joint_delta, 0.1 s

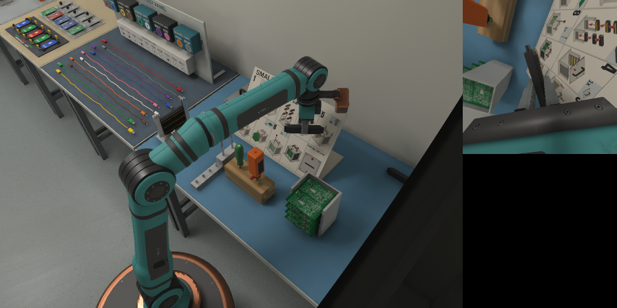R joints 18 7 82 0 91 42, 694 -202 233, 0 -1 -100, 86 50 -1, 17. Base. Camera -100 -608 1142, 47 45 -76, 62 -78 -8

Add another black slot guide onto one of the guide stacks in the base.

R441456562507481454483 B500500500
